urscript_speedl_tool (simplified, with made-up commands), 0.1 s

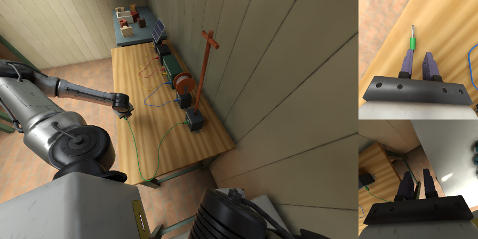R 135 342 -35, 48 88 1, 2 0 -100, 23. L -337 611 435, -28 92 27, 68 -1 74, 23. Base. Head 63 57. Camera 679, 0 84 54, 100 0 0

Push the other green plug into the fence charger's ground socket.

right: speedl(in_tool([0.000, 0.000, 0.000, 0.00, 0.00, 0.00]), a=5)
right: rq_move(193)
left: speedl(in_tool([0.036, -0.027, 0.021, 0.17, -0.04, -0.27]), a=5)
left: rq_move(193)
set_base([0.000, 0.000, 0.00])
set_head([0.00, 0.00])
